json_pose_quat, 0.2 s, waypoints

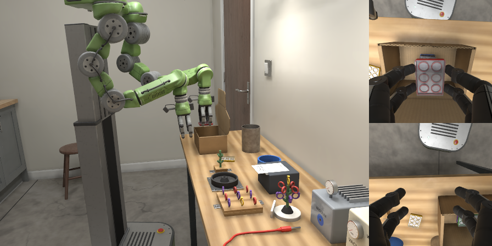R 349 -79 931, 8 2 -100, -18 98 0, 82, tips 18 -49 146, 18 49 146, -18 48 147, -18 -49 147. L 438 78 940, 0 1 -100, -20 98 1, 45, tips 18 29 146, 18 -32 146, -18 -31 146, -18 30 146. Base. Camera 490 -1425 1315, -10 96 -24, 99 9 -5
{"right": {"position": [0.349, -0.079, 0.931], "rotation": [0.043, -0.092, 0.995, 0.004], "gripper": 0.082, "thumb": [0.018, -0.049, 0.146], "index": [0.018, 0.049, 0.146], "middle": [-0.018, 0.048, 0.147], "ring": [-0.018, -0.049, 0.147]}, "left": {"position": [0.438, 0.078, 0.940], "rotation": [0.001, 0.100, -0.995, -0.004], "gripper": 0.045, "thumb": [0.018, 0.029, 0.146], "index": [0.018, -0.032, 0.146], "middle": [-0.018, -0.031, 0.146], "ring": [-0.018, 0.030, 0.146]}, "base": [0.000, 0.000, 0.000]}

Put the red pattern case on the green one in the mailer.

{"right": {"position": [0.349, -0.078, 0.931], "middle": [-0.018, 0.049, 0.147]}, "left": {"position": [0.443, 0.069, 0.930], "rotation": [0.000, 0.096, -0.995, 0.000], "gripper": 0.030, "thumb": [0.018, 0.019, 0.144], "index": [0.018, -0.016, 0.142], "middle": [-0.018, -0.015, 0.142], "ring": [-0.018, 0.016, 0.142]}}
